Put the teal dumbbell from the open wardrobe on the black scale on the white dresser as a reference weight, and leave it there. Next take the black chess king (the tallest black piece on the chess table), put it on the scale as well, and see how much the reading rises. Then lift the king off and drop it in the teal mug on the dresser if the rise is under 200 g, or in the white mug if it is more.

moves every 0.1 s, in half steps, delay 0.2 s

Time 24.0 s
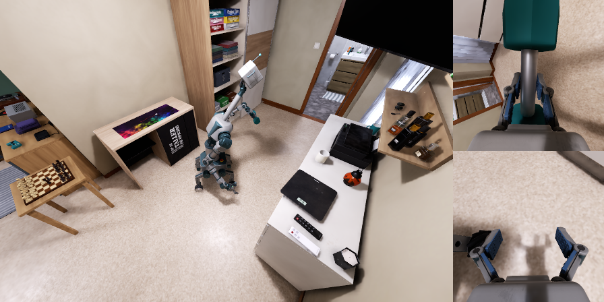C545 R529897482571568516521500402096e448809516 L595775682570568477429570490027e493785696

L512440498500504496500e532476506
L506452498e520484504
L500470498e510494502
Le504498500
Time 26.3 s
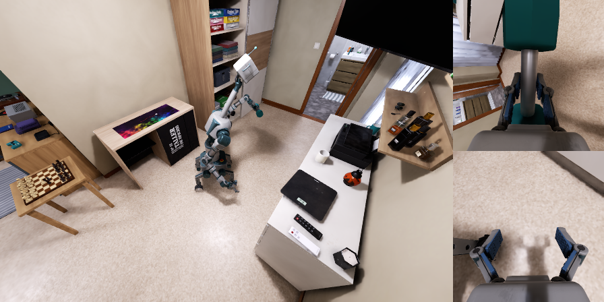C545 R531886482572567516521500402096e445800514 L599751681571566476431571491027e500766698

R498460498e496464496 L494446496502500498500e498456494
R498456498e494464498 L494442498e500454494
R498458498500500498500e496464498 L494444498e500456494
R498460498e496464498 L494444498e500454494
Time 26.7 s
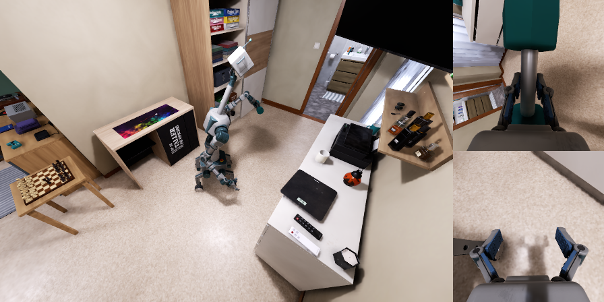C545 R531875482572567516521500402096e443790513 L599740681571566476431572492027e499754696

R498460500e496464496 L494446496e498454494
R498458500e496464498 L492444498e500454494
R498458498e496464498 L492446498e500456492
R498458498e496464498 L494444498e502456492
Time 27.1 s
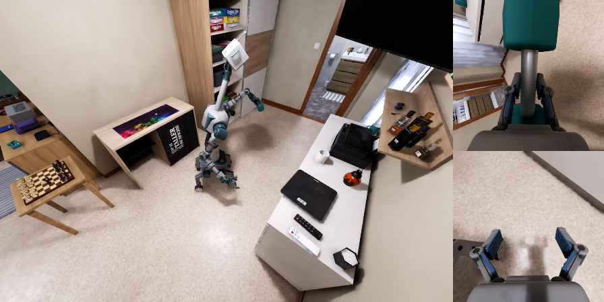C545 R531867482573567516521500402096e442783513 L599732681572566476431572491027e499746695

R498460500e496464498 L494446496e500456494
R496458500e496464498 L494446496e500454494
R496458498500500502500e496462498 L494446498e500456494
R498460498e498464498 L494446498e500456494
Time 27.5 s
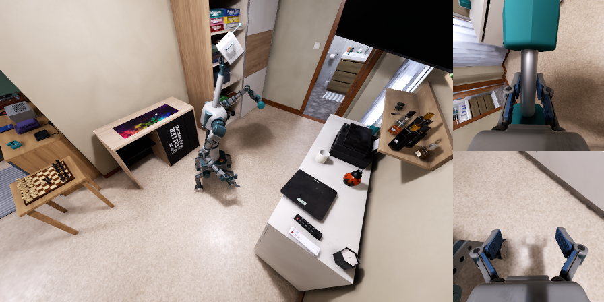C545 R531858482573567516521500402096e441775512 L599723681571566476431572491027e498737694

R498458498e498464498 L492446496e502456494
R496458498e496462498 L494446496500500500500e502456494
R496460498e498462498 L494446498e502456494
R496460498e498462498 L494448498e502456494
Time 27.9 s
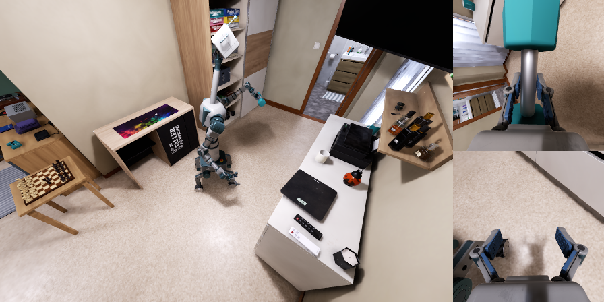C545 R530850482572568516521500402096e439767512 L599715681571566476431572491027e498728692

R494460498e498462498 L494450498e500456494
R494466498e500462498 L492454496e500460492
R496474498500500502500e504468496 L492462496500498500500e498466492
R496482498e502480498 L494472496e502482492
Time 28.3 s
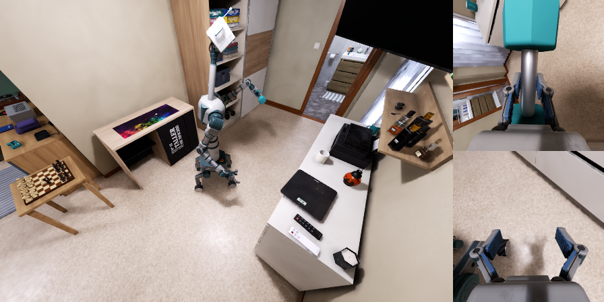C545 R530841482572567516521500402096e438758511 L599707681571566476430571492027e497719691

R496492498 L494482498500500500500e504494496
Le504498498
hold
hold
